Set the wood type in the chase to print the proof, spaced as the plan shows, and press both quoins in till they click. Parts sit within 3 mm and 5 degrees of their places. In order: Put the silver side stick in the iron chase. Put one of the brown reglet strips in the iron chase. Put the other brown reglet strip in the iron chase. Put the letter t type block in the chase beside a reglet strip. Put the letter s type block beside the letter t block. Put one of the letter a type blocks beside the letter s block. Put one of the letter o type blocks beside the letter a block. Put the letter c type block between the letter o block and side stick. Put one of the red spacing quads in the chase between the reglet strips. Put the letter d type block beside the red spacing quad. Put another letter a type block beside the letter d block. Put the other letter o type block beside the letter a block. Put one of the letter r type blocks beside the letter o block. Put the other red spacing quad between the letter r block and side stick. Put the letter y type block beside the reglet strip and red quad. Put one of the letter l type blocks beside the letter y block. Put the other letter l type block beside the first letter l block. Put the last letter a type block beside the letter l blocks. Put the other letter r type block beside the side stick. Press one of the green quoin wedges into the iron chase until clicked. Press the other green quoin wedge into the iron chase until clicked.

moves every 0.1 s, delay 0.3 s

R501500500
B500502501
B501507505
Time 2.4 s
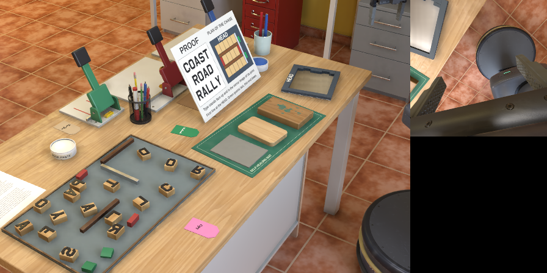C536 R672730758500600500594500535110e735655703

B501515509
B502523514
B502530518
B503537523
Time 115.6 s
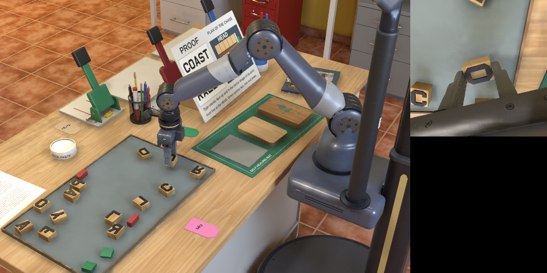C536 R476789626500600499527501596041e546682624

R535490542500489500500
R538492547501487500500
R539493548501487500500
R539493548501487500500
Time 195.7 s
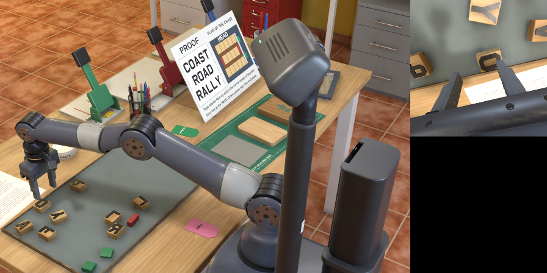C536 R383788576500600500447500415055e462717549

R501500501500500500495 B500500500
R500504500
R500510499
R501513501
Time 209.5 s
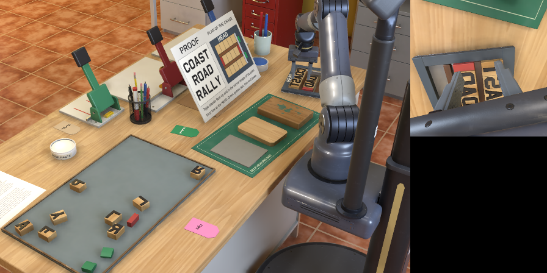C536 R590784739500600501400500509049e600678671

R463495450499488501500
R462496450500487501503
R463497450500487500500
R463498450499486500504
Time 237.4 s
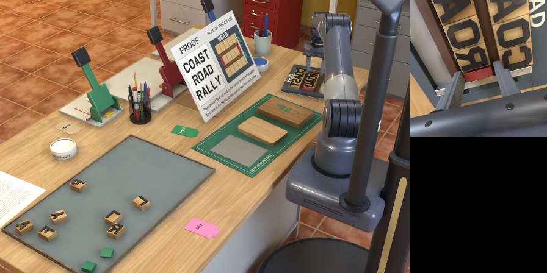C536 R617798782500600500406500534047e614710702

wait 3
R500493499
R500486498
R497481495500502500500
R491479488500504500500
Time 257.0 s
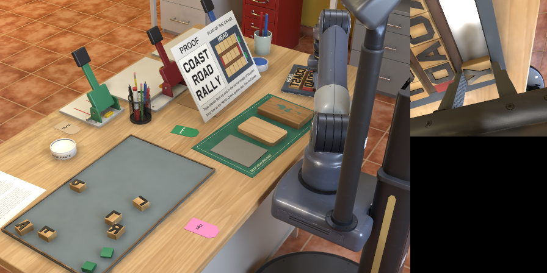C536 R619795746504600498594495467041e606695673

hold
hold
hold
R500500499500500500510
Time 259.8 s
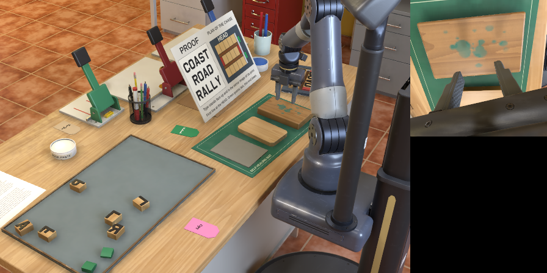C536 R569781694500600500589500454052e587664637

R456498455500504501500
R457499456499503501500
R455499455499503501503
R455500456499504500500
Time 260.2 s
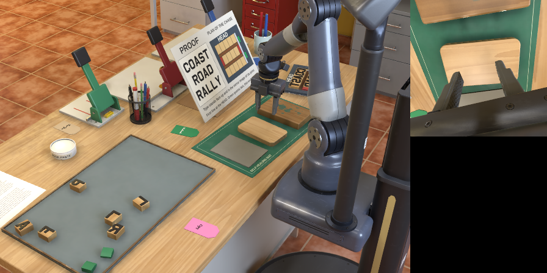C536 R553781677500600501586500450052e582660625

R455500456499504500500
R456501456499503501500
R455502455500503501500
R454502455500504501500
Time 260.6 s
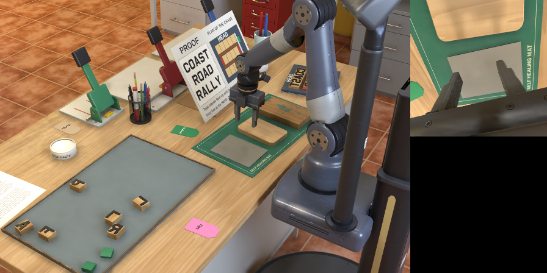C536 R533781657501600500584500445055e576660618

R454502456499504501500
R455502456499503501500
R455503456499503501500
R455503456499504501500
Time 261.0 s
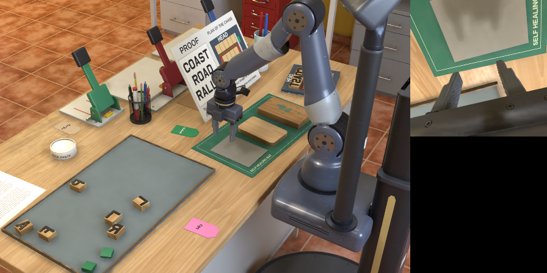C536 R514782637500600501580500441055e567661613

R454504456499504500500
R455504456499503500500
R455504455499503501500
R455504455500504501500
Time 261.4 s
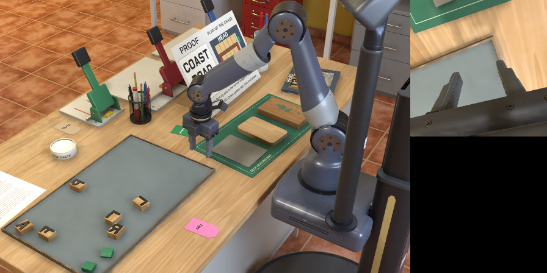C536 R495783618500600500577500436055e555665607

R455504456500504501500
R455505457499503501500
R457505458499503500500
R463504462499503500500
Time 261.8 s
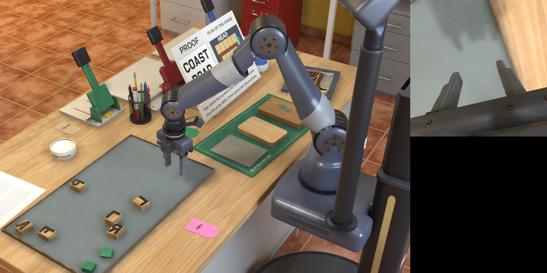C536 R476785598500600501573501432055e542673599

R469503469500502501500
R479502478500502501500
R487501487
R495500495
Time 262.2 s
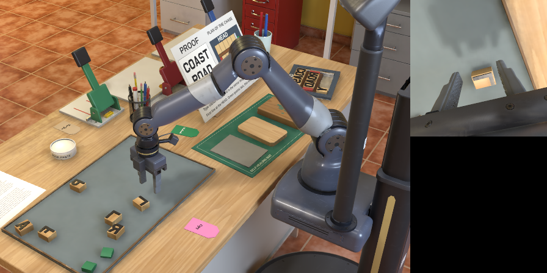C536 R459787581500600501571500429055e531684591

R499499499
hold
hold
hold
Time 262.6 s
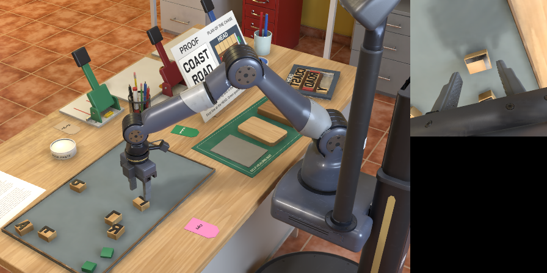C536 R455788577500600500570500428055e528686589

hold
R502499501
R503499502
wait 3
R501505500500499500495
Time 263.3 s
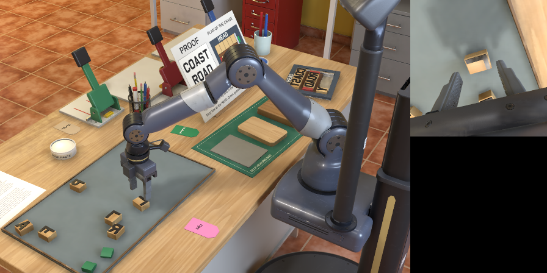C536 R456788578500600500570500428055e529686589

R500511500
R500514500499499500500
R500513500
R501512501
R501509501
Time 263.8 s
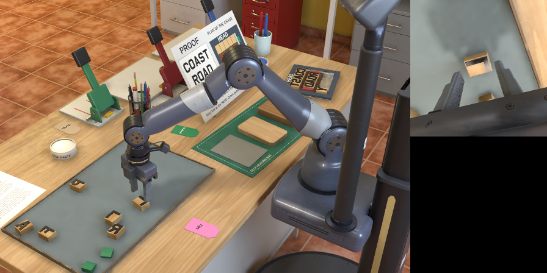C536 R456791577500600500571500429050e527688589

R501506500
R501503500
R501501500
hold
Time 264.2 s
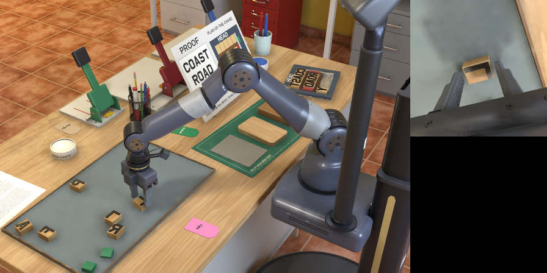C536 R456796578500600499571500429050e525690589

R501499501500499500485
hold
hold
R501499500
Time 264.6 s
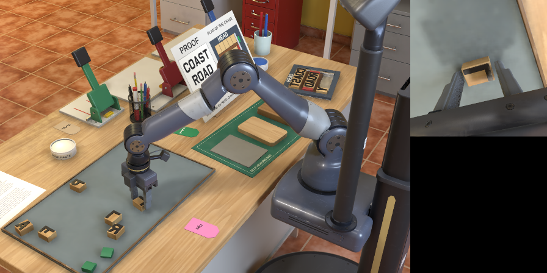C536 R456797578500600499571500430047e525690589

hold
hold
R501493500
R501486500
R502478502
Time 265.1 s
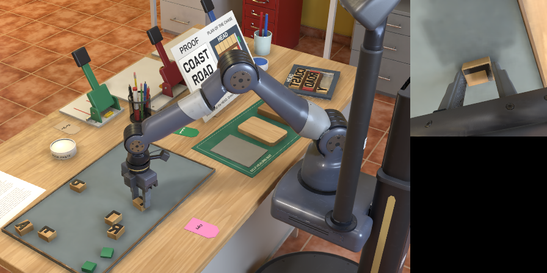C536 R456797578500600500571499430041e525690589

R505473505
R514473513
R522477521500499500500
R528484527500498500500
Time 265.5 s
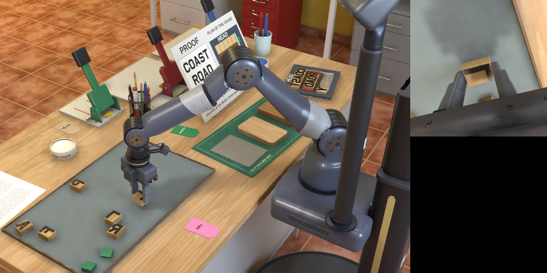C536 R456789578500600499571500430041e529686590

R531490531501497500500
R537493537501497500500
R542495542500497500500
R544497544500497500500
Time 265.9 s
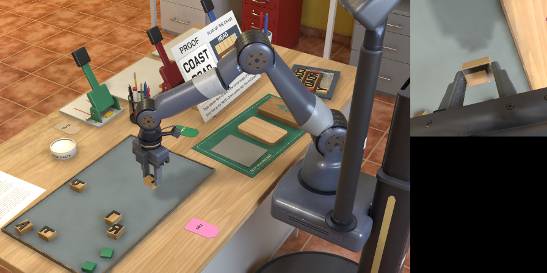C536 R467781590500600500573500432041e539676595

R545498545500497499500
R544498544500497499500
R544498545501496500500
R545498545501496500500
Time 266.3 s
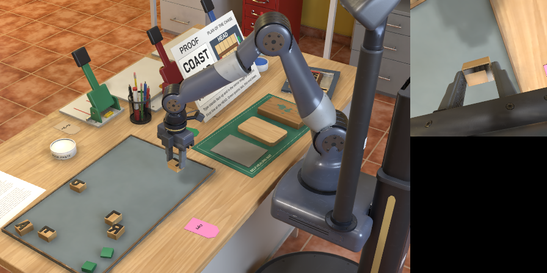C536 R486780609500600499576500435041e552667603

R545499545501497499500
R544499544501497499500
R543499544500497500500
R544499545500497500500
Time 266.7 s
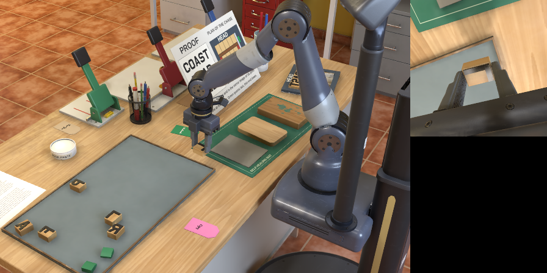C536 R505779628500600500580500440041e564662610

R543499545501497499500
R543499545501497499500
R544500546501496499500
R544500545501496500500
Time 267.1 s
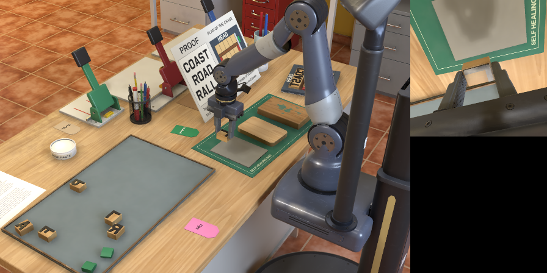C536 R524779647499600499582500443041e573660615

R543499545501497500500
R543499545501497499500
R544500546500497499500
R543501546500497499500
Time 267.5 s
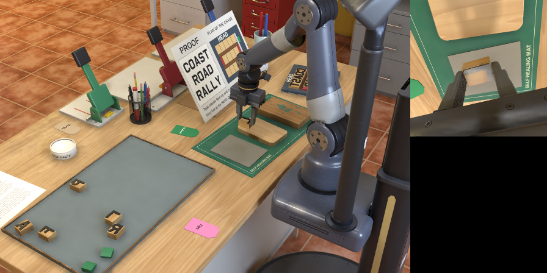C536 R543779667499600499585501448041e580659620

R543501546501497499500
R544501546501496499500
R544501546501496499500
R543501545500497499500
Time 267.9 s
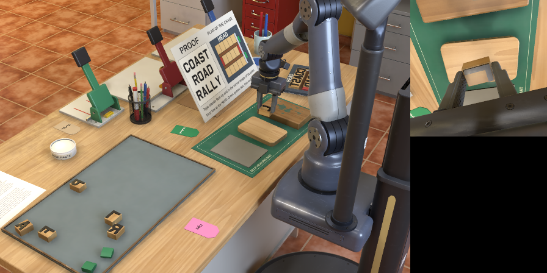C536 R562780686499600499588500452041e584662630

R543502545500497500500
R544503546501497500500
R544503546501497499500
R543503545500497499500
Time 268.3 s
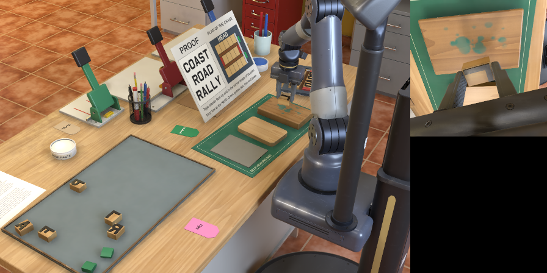C536 R583781708499600499590501457041e590666642

R543505544500497499500
R544506544501497500500
R542507543501496500500
R536508538
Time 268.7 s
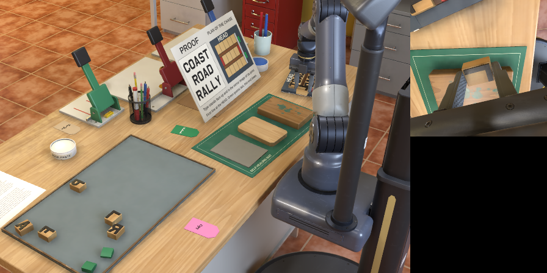C536 R600782726500600499592500461041e598675656

R529509530500498499500
R520507520
R512505512501499500500
R505502505
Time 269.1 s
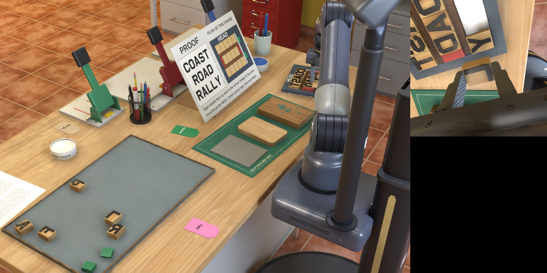C536 R617786743500600499594500465041e606688668

hold
hold
hold
hold
